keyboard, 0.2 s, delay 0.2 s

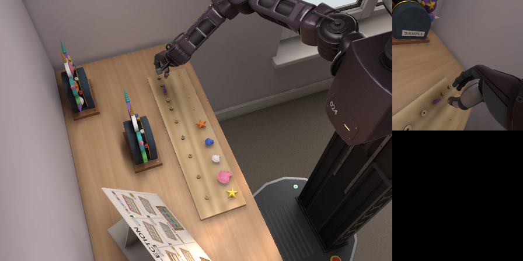R -118 1079 944, -1 100 -1, -57 0 82, 22, tips 13 22 105, 20 57 105, 5 57 105, -8 34 55, -18 33 50. Base. Camera 1215, 0 84 54, 100 0 0

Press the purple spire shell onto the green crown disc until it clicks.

> f16
